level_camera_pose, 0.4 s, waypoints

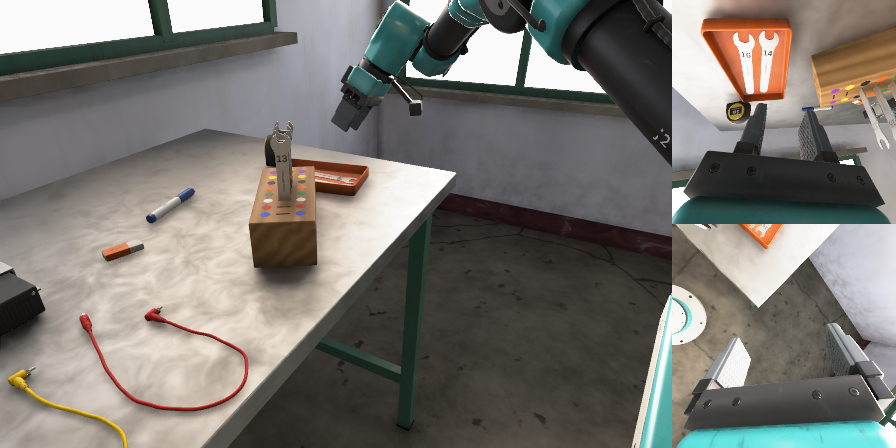R 337 47 992, -51 85 13, -40 -36 84, 94. L 17 241 880, -51 86 4, -41 -21 -89, 41. Camera 393, -1 47 88, 100 2 0
R584512498449585513460464584094 L504560470449586504459479411041

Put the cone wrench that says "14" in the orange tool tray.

L507551464449586504459480411094
